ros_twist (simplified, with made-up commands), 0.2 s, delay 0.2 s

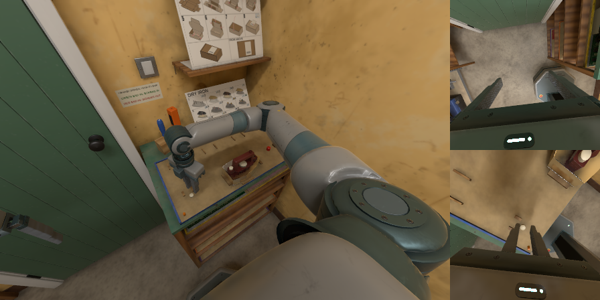R 475 -123 74, 0 -1 -100, -93 -38 0, 29. L 496 346 142, 0 0 -100, 0 -100 0, 128. Base. Head -34 44. Camera 123 -44 622, 59 -40 -70, -56 -83 0

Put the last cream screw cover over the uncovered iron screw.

right_twist: {linear: {x: 0.001, y: -0.001, z: -0.003}, angular: {x: 0.00, y: 0.00, z: 0.00}}
right_gripper: {position: 0.029}
left_twist: {linear: {x: 0.000, y: -0.002, z: 0.001}, angular: {x: 0.00, y: 0.00, z: 0.00}}
left_gripper: {position: 0.128}
cmd_vel: {linear: {x: 0.000, y: 0.000}, angular: {z: 0.00}}
head: {pan: 0.00, tilt: 0.00}
